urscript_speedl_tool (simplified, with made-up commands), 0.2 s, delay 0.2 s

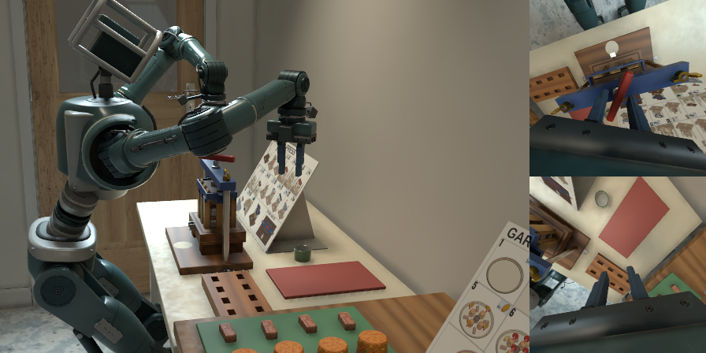R 72 357 1417, 1 100 -1, 92 -1 -39, 32. L -133 356 1638, 0 100 0, 24 0 97, 33. Base. Camera 658, 1 26 97, 100 -3 0

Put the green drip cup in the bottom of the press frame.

right: speedl(in_tool([0.000, 0.000, 0.000, 0.00, 0.00, 0.00]), a=5)
right: rq_move(180)
left: speedl(in_tool([0.001, -0.002, 0.036, 0.00, 0.00, 0.00]), a=5)
left: rq_move(176)
set_base([0.000, 0.000, 0.00])
